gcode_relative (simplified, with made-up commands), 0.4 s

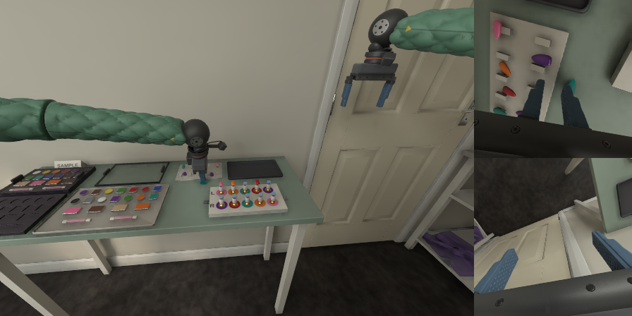R 801 -382 297, 0 0 -100, 0 100 0, 110. L 720 179 28, 28 5 -96, -94 -17 -29, 26. Camera 152 5 433, 87 6 -49, 7 -100 0

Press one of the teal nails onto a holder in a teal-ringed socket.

T1 G91 G1 X0.7 Y0.2 Z-0.4
T2 G91 G1 X1.1 Y0.5 Z-5.6 A0.1 B-0.6 C0.0 S26.0
